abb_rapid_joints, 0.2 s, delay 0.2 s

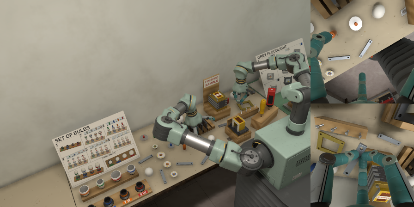R joints 108 28 -120 82 -96 85 130, 575 -188 142, 0 0 -100, 31 95 0, 3, tips 0 -16 144, 6 3 143, -3 3 144. L joints 111 42 -116 107 -94 78 -55, 479 182 161, -1 -19 -98, 0 -98 19, 142, tips 0 112 126, 61 -35 147, -62 -36 147. Torso joints 347. Base. Camera -520 794 1344, 72 -28 -63, -44 -89 -12
T_ROB_R: MoveAbsJ [107.6,27.7,-119.9,81.7,-95.6,84.9,130.0], vmax, fine, tool0;
T_ROB_R: g_MoveTo 2.6;
T_ROB_R: Set_thumb [0.0,-16.1,144.1];
T_ROB_R: Set_index [6.4,3.5,143.2];
T_ROB_R: Set_middle [-2.9,3.4,144.5];
T_ROB_L: MoveAbsJ [111.0,42.5,-116.0,107.0,-93.7,77.6,-55.0], vmax, fine, tool0;
T_ROB_L: g_MoveTo 142.1;
T_ROB_L: Set_thumb [0.0,111.9,126.2];
T_ROB_L: Set_index [61.2,-35.2,146.9];
T_ROB_L: Set_middle [-61.6,-35.6,146.6];
Set_torso [347.5];
Set_base [0.0,0.0,0.0];

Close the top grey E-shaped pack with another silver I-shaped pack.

T_ROB_R: MoveAbsJ [114.3,29.6,-115.8,110.3,-98.5,84.5,146.6], vmax, fine, tool0;
T_ROB_R: g_MoveTo 29.4;
T_ROB_R: Set_thumb [0.0,9.0,128.0];
T_ROB_R: Set_index [-23.1,-13.3,115.5];
T_ROB_R: Set_middle [26.9,-15.4,112.7];
T_ROB_L: MoveAbsJ [95.6,34.0,-106.8,71.1,-78.8,76.1,-83.5], vmax, fine, tool0;
T_ROB_L: Set_thumb [0.0,111.8,126.2];
T_ROB_L: Set_index [61.1,-35.1,147.0];
T_ROB_L: Set_middle [-62.3,-35.1,146.5];
Set_base [0.0,0.1,0.0];
